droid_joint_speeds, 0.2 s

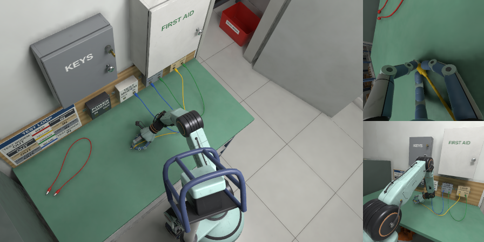R joints 7 43 102 -113 -56 -147, 486 128 7, 5 75 -65, -4 -65 -76, 18, tips 0 -23 147, 13 -4 143, -14 -4 143. Torso joints 264. Base. Camera -69 494 1677, 28 -37 -89, -61 -78 13

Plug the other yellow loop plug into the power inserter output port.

[0.01, -0.15, 0.07, -0.05, -0.04, 0.08, 1.00, 0.000, 0.000, 0.000, 0.000, 0.000, 0.000, 0.000, 0.000, 0.000, 0.001, 0.000, 0.000, 0.00]
